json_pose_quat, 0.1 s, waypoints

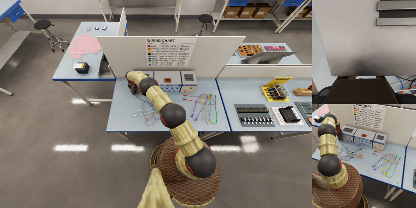R 696 417 50, 1 0 -100, 3 -100 0, 26. Base. Head 0 63. Camera 45 198 1083, 45 0 -90, 0 -100 0
{"arm": {"position": [0.696, 0.417, 0.050], "rotation": [0.000, -1.000, -0.013, -0.003], "gripper": 0.026}, "base": [0.000, 0.000, 0.000], "head": [-0.002, 1.103]}

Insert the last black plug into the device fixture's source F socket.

{"arm": {"position": [0.688, 0.417, 0.064], "rotation": [0.002, -1.000, -0.019, -0.006]}, "base": [0.000, -0.001, -0.001], "head": [-0.011, 1.102]}
